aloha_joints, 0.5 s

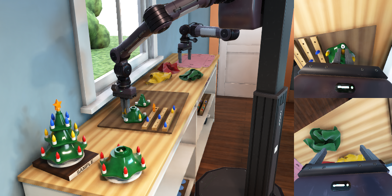R joints 29 6 14 63 -35 -93 19, 582 -310 165, 0 0 -100, 0 100 0, 110. L joints 50 61 -84 68 -56 -7 14, 434 459 82, 0 0 -100, 98 18 0, 12. Torso joints 890. Base. Camera -494 1368 626, 61 -71 -35, -77 -64 -4
[0.869, 1.070, -1.458, 1.189, -0.974, -0.116, 0.242, 0.11, 0.505, 0.105, 0.245, 1.101, -0.605, -1.621, 0.340, 1.00, 0.890, 0.000, 0.000, 0.000]

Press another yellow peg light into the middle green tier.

[0.858, 1.053, -1.461, 1.165, -0.956, -0.114, 0.235, 0.00, 0.505, 0.105, 0.244, 1.100, -0.604, -1.621, 0.340, 1.00, 0.890, 0.000, 0.000, 0.000]
